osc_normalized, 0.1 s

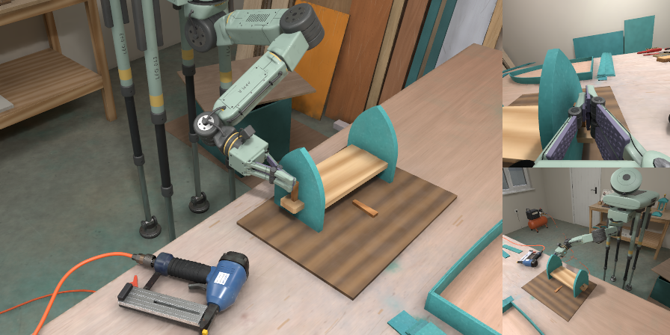R 827 -198 130, 96 21 -17, 19 -97 -14, 0. Base. Camera 1542 -860 884, -64 49 -59, 62 79 0

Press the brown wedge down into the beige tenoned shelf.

[0.002, 0.001, -0.002, -0.005, 0.005, -0.001, 0.99, 0.000, 0.000, 0.000]
